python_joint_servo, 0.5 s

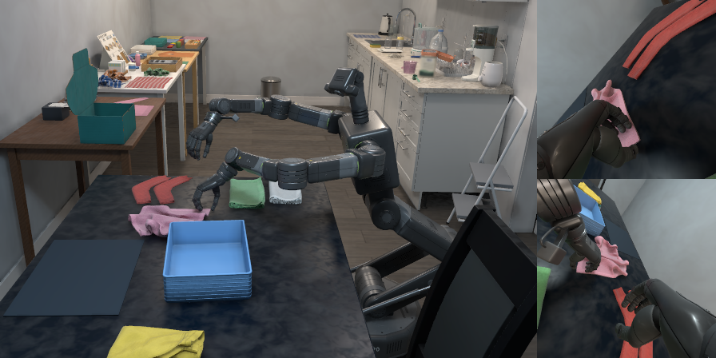R joints 115 19 -91 56 109 -55 -22, 715 -36 913, 12 7 -99, 56 82 12, 29, tips 15 25 124, 21 69 125, 4 69 125, -12 69 122, -28 71 109. L joints 106 32 -98 87 52 -70 64, 675 167 778, 5 14 -99, -100 -4 -5, 29, tips 15 -24 125, 21 -68 125, 4 -69 125, -12 -69 122, -28 -72 110. Torso joints 133. Base. Camera 481 2012 1632, -2 -93 -37, -100 1 2
right.servo_j([2.002, 0.325, -1.590, 0.969, 1.904, -0.954, -0.389])
right.gripper.move(0.029)
right.move_thumb(0.015, 0.025, 0.124)
right.move_index(0.021, 0.069, 0.125)
right.move_middle(0.004, 0.069, 0.125)
right.move_ring(-0.012, 0.069, 0.122)
right.move_little(-0.028, 0.071, 0.109)
left.servo_j([1.858, 0.566, -1.715, 1.521, 0.914, -1.214, 1.117])
left.gripper.move(0.029)
left.move_thumb(0.015, -0.024, 0.125)
left.move_index(0.021, -0.068, 0.125)
left.move_middle(0.004, -0.069, 0.125)
left.move_ring(-0.012, -0.069, 0.122)
left.move_little(-0.028, -0.072, 0.110)
torso.move(0.133)
base.move(0.000, 0.000, 0.000)

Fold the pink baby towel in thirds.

right.servo_j([2.002, 0.324, -1.590, 0.967, 1.905, -0.954, -0.390])
right.move_index(0.021, 0.068, 0.125)
right.move_little(-0.028, 0.070, 0.109)
left.servo_j([1.850, 0.566, -1.717, 1.519, 0.906, -1.209, 1.120])
left.gripper.move(0.015)
left.move_thumb(0.016, -0.038, 0.121)
left.move_index(0.021, -0.062, 0.124)
left.move_middle(0.004, -0.065, 0.124)
left.move_ring(-0.012, -0.063, 0.122)
left.move_little(-0.027, -0.065, 0.110)
